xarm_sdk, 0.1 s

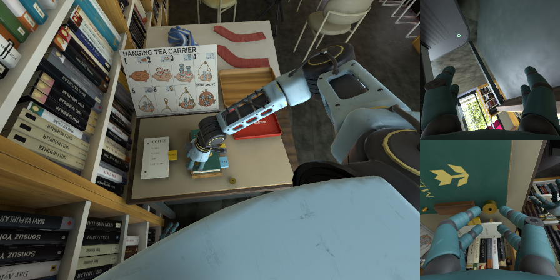R 387 -98 888, 15 30 -94, -89 45 0, 30, tips 18 -23 131, 19 23 131, -19 21 131, -19 -21 131. L 184 86 649, 24 -71 -66, 88 -12 46, 112, tips 19 66 131, 19 -66 131, -19 -66 131, -19 66 131. Base. Head -27 60. Camera 111 -31 1530, 44 -23 -87, -46 -89 0
right.set_servo_cartesian([387.4, -98.1, 888.3, -179.9, 19.4, -116.5])
right.set_gripper_position(228)
right.move_thumb(18.4, -22.9, 131.1)
right.move_index(18.6, 23.3, 131.5)
right.move_middle(-18.6, 20.9, 130.5)
right.move_ring(-18.6, -21.1, 130.5)
left.set_servo_cartesian([183.8, 85.8, 649.3, 145.3, 36.7, 59.8])
left.set_gripper_position(850)
left.move_thumb(18.6, 66.1, 131.0)
left.move_index(18.6, -66.1, 131.0)
left.move_middle(-18.6, -66.2, 131.0)
left.move_ring(-18.6, 66.1, 131.0)
base.move(0.0, 0.0, 0.0)
head.move(-27.2, 60.2)

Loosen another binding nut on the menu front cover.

right.set_servo_cartesian([396.1, -105.3, 888.9, -179.6, 20.0, -154.9])
right.set_gripper_position(226)
right.move_thumb(18.4, -23.1, 131.1)
right.move_index(18.6, 23.7, 131.4)
right.move_middle(-18.6, 22.4, 130.9)
right.move_ring(-18.6, -21.5, 130.8)
left.set_servo_cartesian([183.8, 86.0, 649.3, 145.2, 36.7, 59.7])
head.move(-27.2, 60.1)
